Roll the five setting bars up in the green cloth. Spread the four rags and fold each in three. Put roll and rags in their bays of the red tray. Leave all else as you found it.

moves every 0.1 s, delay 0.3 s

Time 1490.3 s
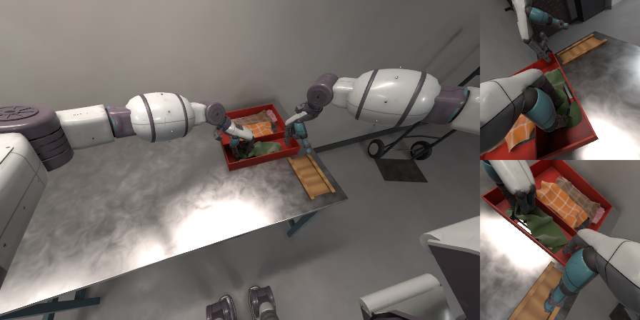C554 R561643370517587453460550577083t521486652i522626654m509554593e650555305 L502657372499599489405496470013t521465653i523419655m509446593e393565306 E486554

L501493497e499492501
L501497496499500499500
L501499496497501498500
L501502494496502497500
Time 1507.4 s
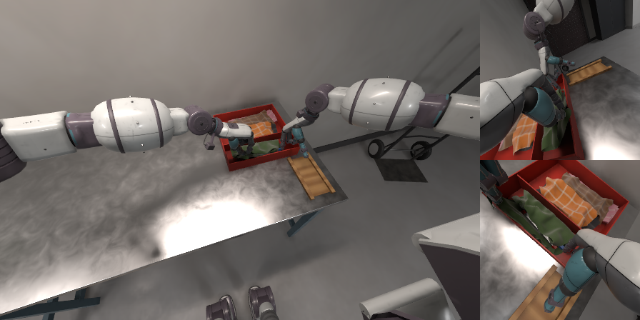C554 R560653372513585448452551571085t521486652i522629653m509554593e647559308 L506641361522597499411520459000t521451652i525432654m509444579e377561296 E486554

R495500499
hold
R500499500
R504497501
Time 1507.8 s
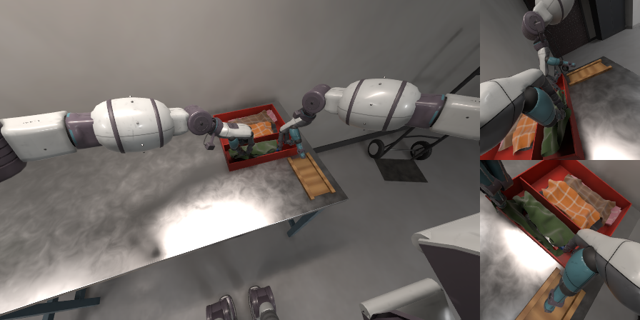C554 R557653371513585448452551571085t521486652i521629653m509554593e646559309 L506641361522597499411520459000t521451652i525432654m509444579e377561296 E486554

R506495502 L499500501
R506493502 L498500503501499499500
R503492502 L498500506
R499490503500501501500 L497500507501500498500
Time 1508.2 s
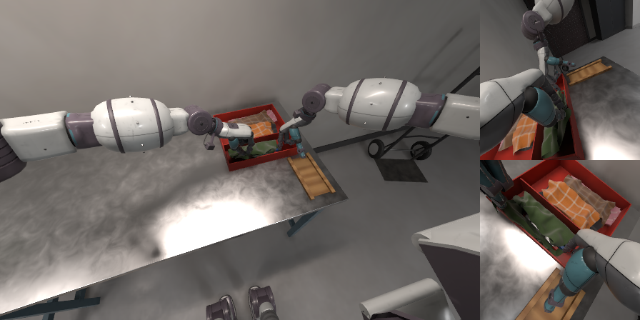C554 R558652371513585448452551571085t521486652i522629653m509554593e646559309 L506641361522597499411520459000t521451652i525432654m509444579e377561296 E486554

R496487504501502502500 L497500508
R495486505501502502500 L496501508501500498500
R494486505501502502500 L496500510501499498500e499505498
R493488504501502503500t500501501i499492502 L495502510501499498500e499506497
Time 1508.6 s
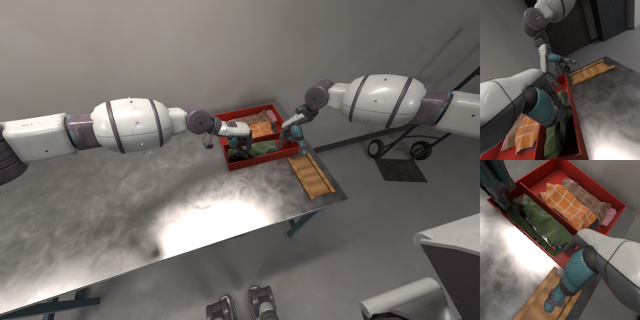C554 R558649372512585448452550572085t521486652i522629653m509554593e647558308 L505641363524597500412522459000t521451652i525432654m509444579e377563295 E486554

R492489504501502503500t500505501i499489502 L495501510501500498500e499508497
R490490504501503503500t500508501i499487501 L495501510501500497500e499510496
R488492503501503502500t500510501i500489500 L495501511501500497500e500511496
R486492504502503502500t500510500i500490500 L495500511501499497500e500510496
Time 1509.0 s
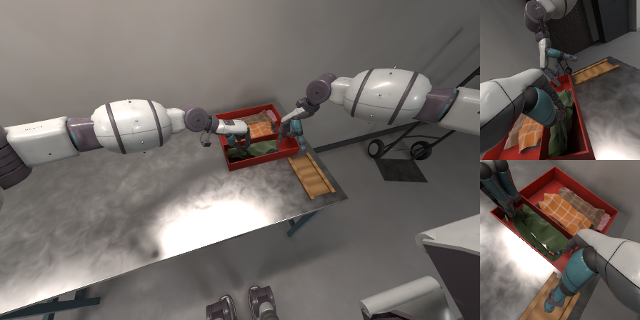C554 R556644374507586449452548574084t521487652i522628653m509554593e647557308 L503641367527596501413525458000t521451652i525432654m509444579e377566294 E486554

R484493504503503503500t500511500i500489500 L495500511501499498500
R484494504503503503500t500511500i500489500 L496501509501500498500
R485493503503503503500t500511500i500489500 L496500509502500498500
R484494503502503503500t500511500i500489500 L496500509i505528487
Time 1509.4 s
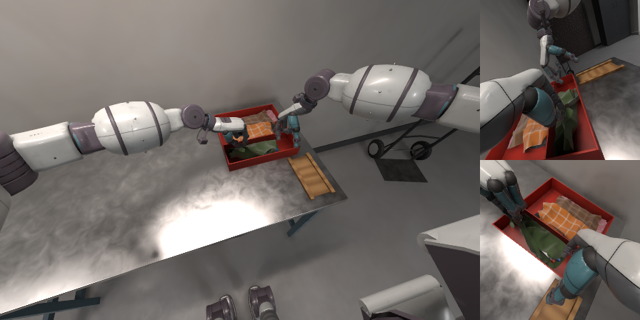C554 R551640376502587451454544577065t521498653i521612655m509554593e646557309 L501642372530595502414529458000t521451652i525432654m509444579e377570293 E486554

R485495502502503502500t500511500i501489500 L497500508501499498500
R487496502502503502500t500511500i501495500e497498504 L498501507
R490497502502502502500t500510500i501496500 L497501505t504471488
R492497501t500501500i500496500 L499499504501500499500
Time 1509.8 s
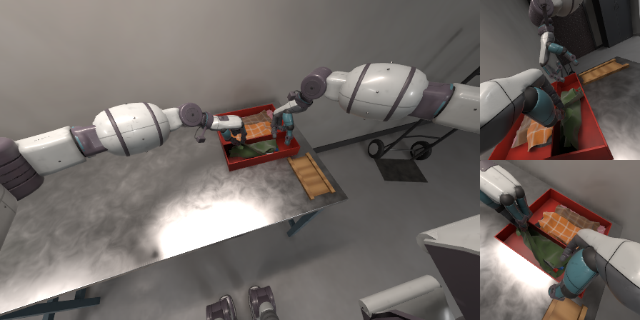C554 R543637378496589455456539581043t521512653i521596655m509554593e645557310 L499642376533594504414531459000t521451652i525433654m509444579e377574292 E486554

R496499500501501501500t501510499i502485498m500500497
R499500500t500501500i499500500m499500500 L500501500t505471487i506528486
Rt500503500m500500501 Li506529486
Ri499508501m500500502
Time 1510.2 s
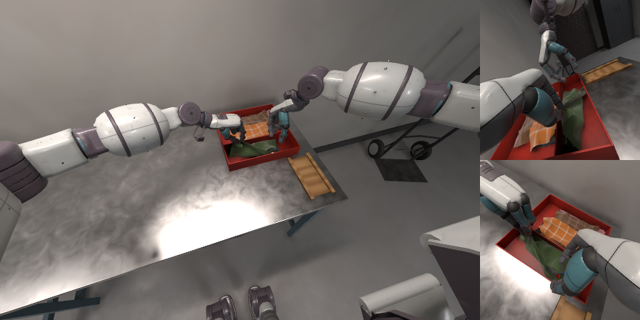C554 R539636378493590457457537582031t521521653i522590655m509554593e644557311 L499642378535594505415533459000t520451652i525433654m509444579e377576291 E486554

hold
hold
hold
hold
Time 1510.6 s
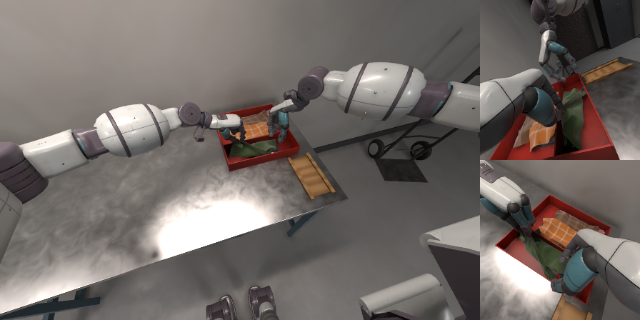C554 R539636378493590457457536583027t522525653i522591655m509554593e645557311 L499642378535594505415533459000t520451652i525433654m509444579e377576291 E486554

hold
hold
hold
hold
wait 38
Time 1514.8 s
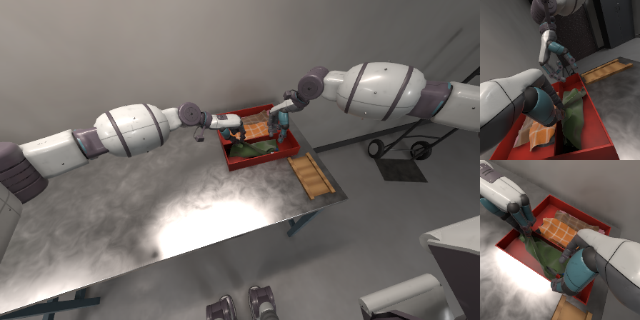C554 R539636378493590457457536583027t522525653i522591655m509554593e645557311 L499642378535594505415533459000t520451652i525433654m509444579e377576291 E486554

hold
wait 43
R497501500500502499500t500504500i500497500
R493503499501505499500t500507500i501494500
R490504498501507499500t500510500i501491500
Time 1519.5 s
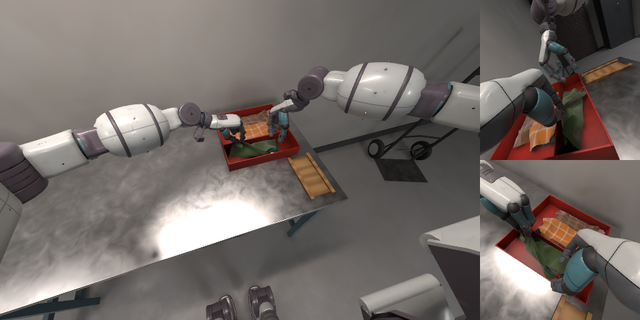C554 R539636378493590457457536583027t522525653i522591655m509554593e645557311 L499642378535594505415533459000t520451652i525433654m509444579e377576291 E486554

R488505498502509499500t500505500i501495500
R486505498502510499500t500504500i500495500
R485506497502511499500t500503500i500496500
R484507497502512499500t500506498i500493498m500500499
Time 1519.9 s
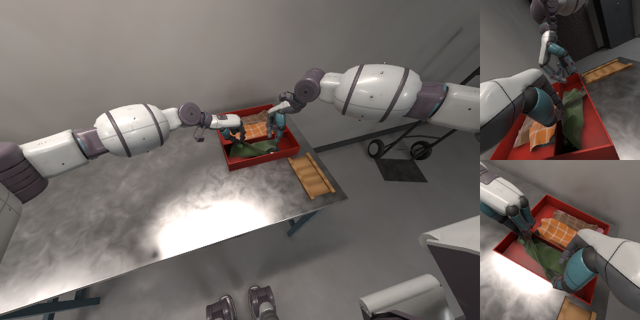C554 R536637378491590458464536586016t522532653i523584655m509554593e644557311 L499642378535594505415533459000t520451652i525433654m509444579e377576291 E486554

R484507497503512499500t499500500i500499500m499500500
R484507497503511498500t500501500i500499500m499500500
R485507497503511498500t500509498i501491498m500500498e490504509
R486508497502509498500t500499500i500500501m501500500
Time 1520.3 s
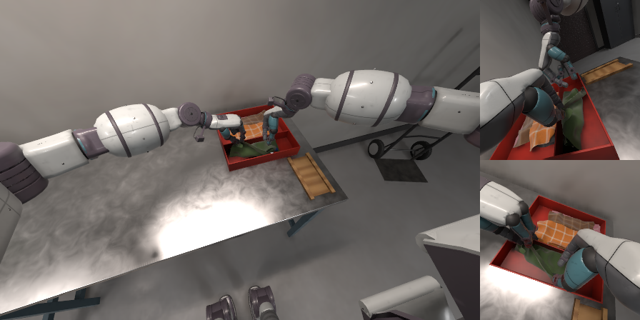C554 R529640377485592463479534592009t522537652i523578654m509554593e641559314 L499642378535594505415533459000t520451652i525433654m509444579e377576291 E486554

R489508499502508499500t500502500i500498500
R492508499502506499500t500495501i499506501
R495507498502504499500t500498501
R497507499501502499500
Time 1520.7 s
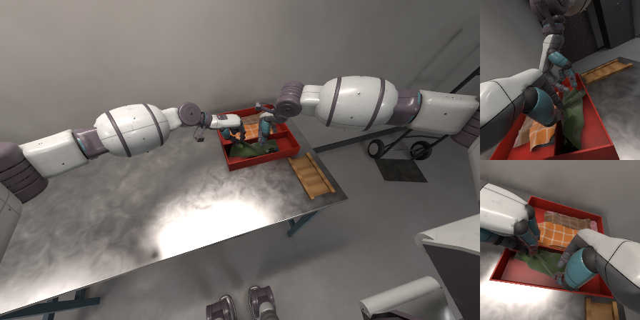C554 R524643376483593468493531595002t522541652i524573653m508554592e638562317 L499642378535594505415533459000t520451652i525433654m509444579e377576291 E486554

R499508499
R500508500500501499500
R501508500501501499500
R501508500
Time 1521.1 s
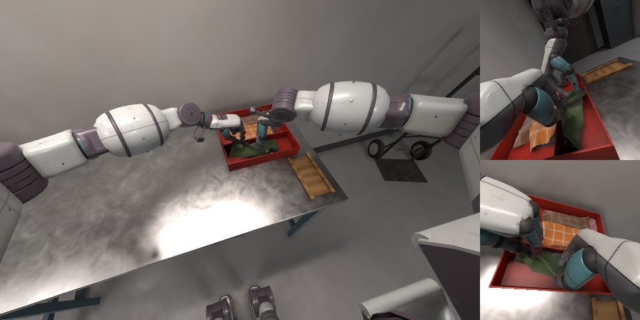C554 R521646376482594471499529596009t521537653i523579654m509554593e635564318 L499642378535594505415533459000t520451652i525433654m509444579e377576291 E486555

R501508500
R500508500
R500508500501500500500
R501507500
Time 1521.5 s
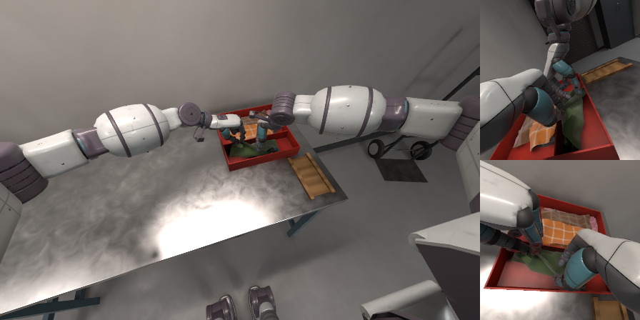C554 R522649376483594472501529596010t521537653i523579655m509554593e635566318 L499642378535594505415533459000t520451652i525433654m509444579e377576291 E486554

R502506500501501499500
R502505500501500499500
R502505500501499500500
R504505501501498500500
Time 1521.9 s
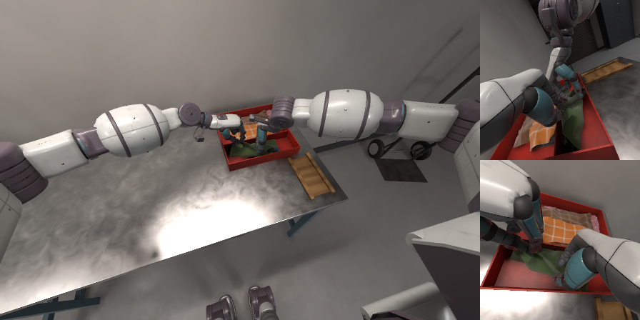C554 R522653376483595472501528596010t521537653i523579655m509554593e635567318 L499642378535594505415533459000t520451652i525433654m509444579e377576291 E486554

R505504501501498500500
R504503501501498500500
R502502501
R501502500e500497501
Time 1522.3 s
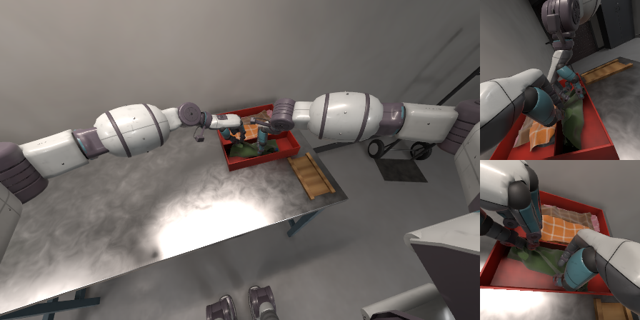C554 R523655376484595474499527596010t521537653i523579655m509554593e635568318 L499642378535594505415534459000t520451652i525433654m509444579e377576291 E486554

hold
hold
hold
hold
